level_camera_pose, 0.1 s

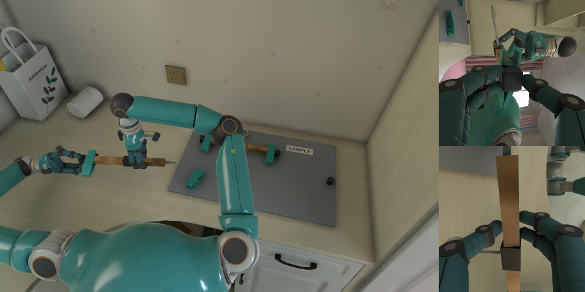R -262 794 650, 4 100 -3, -6 -2 -100, 17, tips 0 -19 145, 12 16 147, -12 15 146. L -480 809 667, 97 -24 -6, -24 -97 1, 21, tips 0 19 145, 12 -18 146, -12 -18 146. Base. Camera 987, 0 74 67, 100 1 0
R435699412504600497494498400017t500500500i500500500m500500500 L380702417597476494476403501021t500500500i500500500m500500500 B500500500

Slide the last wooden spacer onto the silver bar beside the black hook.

R435694412504600497494498400023t500497500i500503500m500503500 L380702417597475494475403501005t500472485i500518494m500516495
